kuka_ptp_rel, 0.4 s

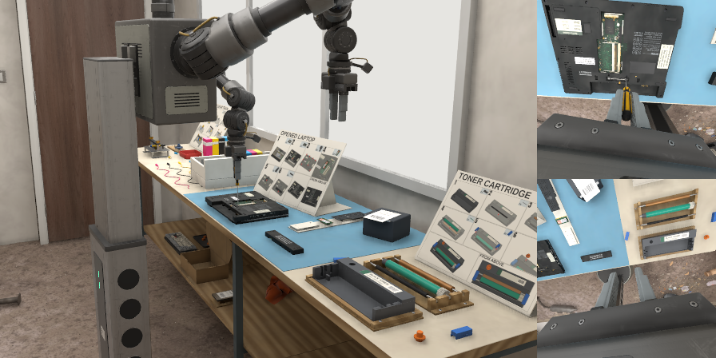R joints 128 40 -124 123 -69 20 -12, 449 -291 1242, 0 0 -100, -1 -100 0, 30. L joints 80 40 -117 113 -62 -20 -32, 409 281 955, 1 0 -100, -21 -98 -1, 14. Torso joints 932. Base. Camera -498 -1609 1457, 47 85 -24, 88 -48 0

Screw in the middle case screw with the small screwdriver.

R: PTP_REL {A1 0.13, A2 0.03, A3 0.02, A4 -0.06, A5 -0.07, A6 0.16, A7 -0.09}
L: PTP_REL {A1 2.49, A2 -0.60, A3 -3.83, A4 -0.13, A5 2.98, A6 1.41, A7 -49.01}
L: GRIP(0.0)
SET_torso({t1 -1.1})
